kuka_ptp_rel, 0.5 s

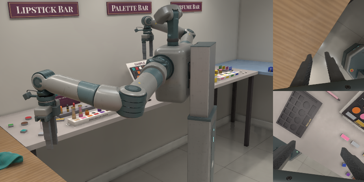R joints 161 79 -131 120 -65 110 -139, 381 -474 308, 0 0 -100, 0 -100 0, 128. L joints 108 103 -96 100 -92 102 12, 342 714 137, 0 0 -100, 26 -97 0, 36. Torso joints 685. Base. Camera -384 1532 622, 38 -89 -26, -92 -39 -3

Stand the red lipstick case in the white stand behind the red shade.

R: PTP_REL {A1 -5.40, A2 4.71, A3 4.43, A4 -2.29, A5 -5.38, A6 3.06, A7 5.03}
R: GRIP(49.0)
